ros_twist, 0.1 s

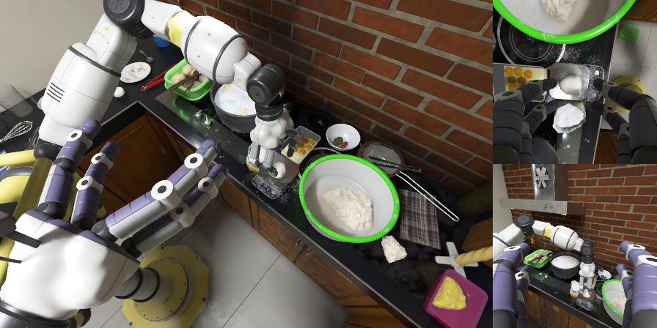R 494 53 584, 44 89 -7, 89 -44 10, 202, tips 29 -117 235, 29 116 235, -29 116 235, -29 -116 235. L 770 291 127, 10 -10 -99, -71 -71 0, 81, tips 30 53 234, 29 -53 235, -29 -53 235, -29 53 235. Camera 647 -190 892, 1 53 -85, 99 -12 -7

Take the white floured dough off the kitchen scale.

right_twist: {linear: {x: 0.000, y: 0.001, z: 0.000}, angular: {x: 0.00, y: 0.00, z: 0.00}}
right_gripper: {position: 0.202}
right_thumb: {thumb_x: 0.000, thumb_y: 0.000, thumb_z: 0.000}
right_index: {index_x: 0.000, index_y: 0.000, index_z: 0.000}
right_middle: {middle_x: 0.000, middle_y: 0.000, middle_z: 0.000}
right_ring: {ring_x: 0.000, ring_y: 0.000, ring_z: 0.000}
left_twist: {linear: {x: 0.030, y: 0.008, z: -0.112}, angular: {x: 0.18, y: 0.11, z: 0.00}}
left_gripper: {position: 0.081}
left_thumb: {thumb_x: 0.000, thumb_y: 0.000, thumb_z: 0.000}
left_index: {index_x: 0.000, index_y: 0.010, index_z: 0.000}
left_middle: {middle_x: 0.000, middle_y: 0.010, middle_z: 0.000}
left_ring: {ring_x: 0.000, ring_y: -0.028, ring_z: 0.002}
